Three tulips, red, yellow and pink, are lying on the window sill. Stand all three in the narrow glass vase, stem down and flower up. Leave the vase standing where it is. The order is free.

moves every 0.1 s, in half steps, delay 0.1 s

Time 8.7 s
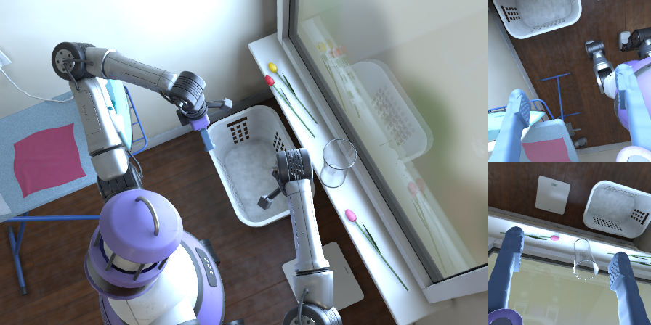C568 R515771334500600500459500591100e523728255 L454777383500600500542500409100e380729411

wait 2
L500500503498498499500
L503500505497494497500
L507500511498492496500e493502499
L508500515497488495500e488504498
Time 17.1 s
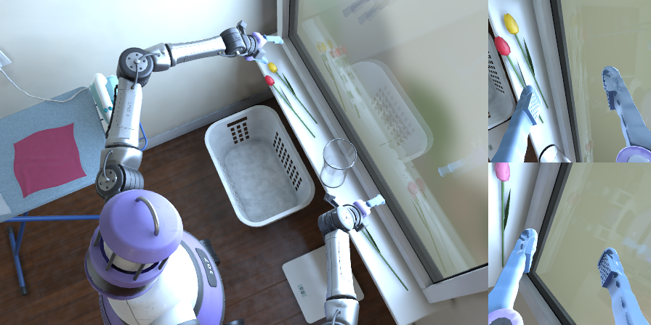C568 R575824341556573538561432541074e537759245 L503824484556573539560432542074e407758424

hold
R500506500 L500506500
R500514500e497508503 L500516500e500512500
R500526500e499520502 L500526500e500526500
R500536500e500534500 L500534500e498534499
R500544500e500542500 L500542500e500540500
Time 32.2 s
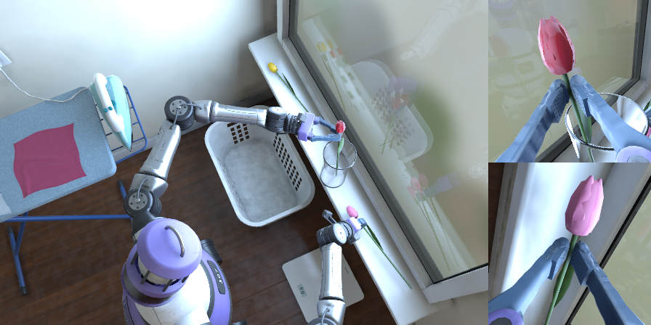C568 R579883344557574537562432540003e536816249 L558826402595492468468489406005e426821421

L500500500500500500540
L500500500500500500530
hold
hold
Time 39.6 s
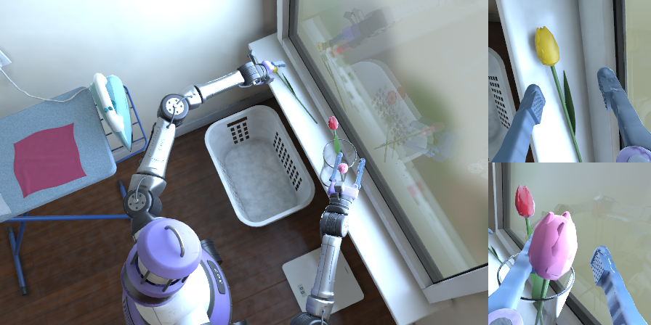C568 R564827380527492596596506473054e530850252 L506882500546572552561432541040e421821423

R478506427 L512544513
R475508418 L509530511
R476506411 L505514507
R480504409e501522412 L505508504
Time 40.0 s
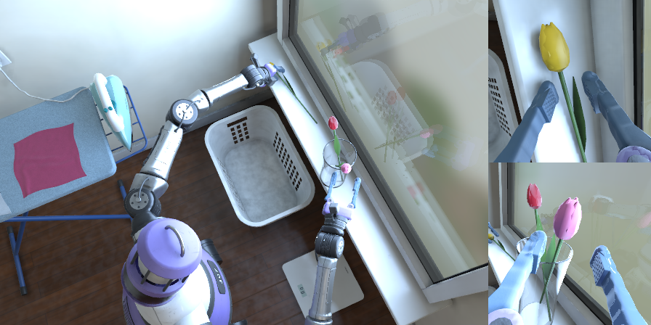C568 R559828363528492596596506473054e529860236 L508889502546572552561432541030e427826421

R484504416 L503508503500500500490
R491502430 L499506502
R497498448 L500508500500500500491
R500498463 L502510501
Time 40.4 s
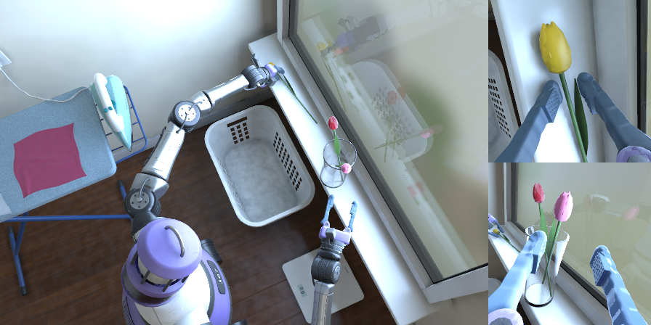C568 R557828347528492596596505473054e529862221 L509891503546572552561432541011e428828421

R501500480 L503510503
R501500493 L505508504
L506506502
hold
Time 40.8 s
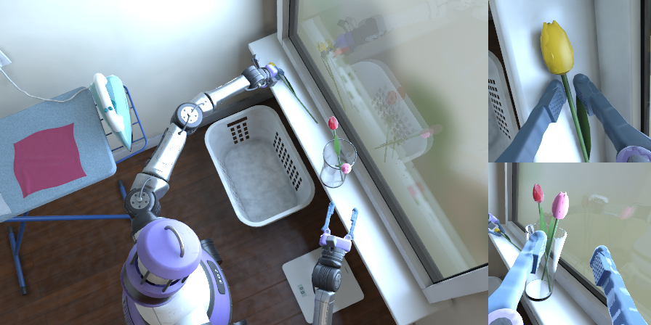C568 R557828344527491596596506473054e529862218 L509892503546572552561432541011e430829420

L500506500500500500496
hold
R500500500
hold
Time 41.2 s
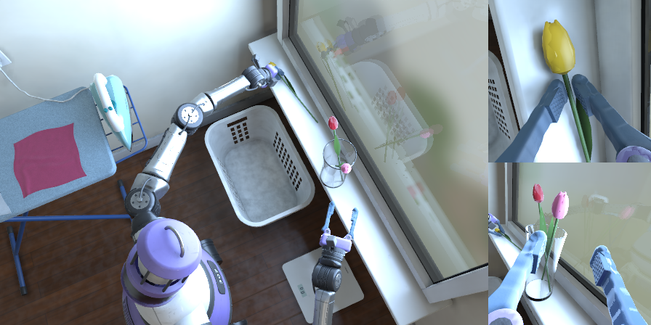C568 R557828344527492596596506473054e529862218 L510892503546572552561432541005e430829420

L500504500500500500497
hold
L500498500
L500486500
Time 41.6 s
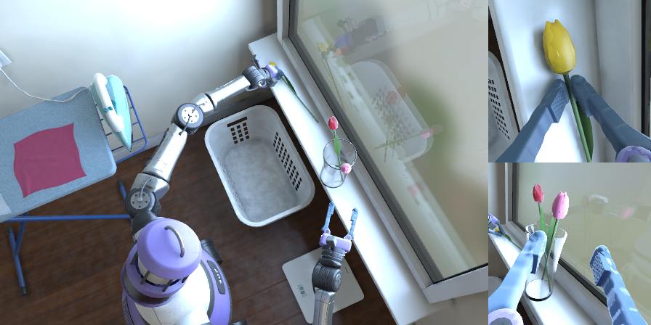C568 R557828344527492596596506473054e529862218 L510892503546572552561432541004e430829420

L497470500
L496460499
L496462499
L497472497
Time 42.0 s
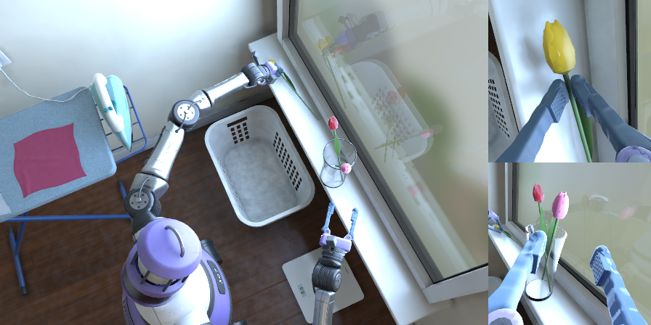C568 R557828344527492596596506473054e529862218 L509885503546572552560432541005e427825421

L496482499500500500509
L498492499
hold
hold
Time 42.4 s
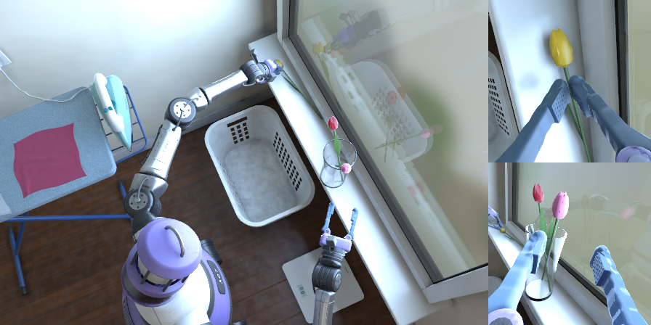C568 R557828344527492596596506473054e529862218 L508883503546572552561432541004e425823422

hold
hold
hold
hold
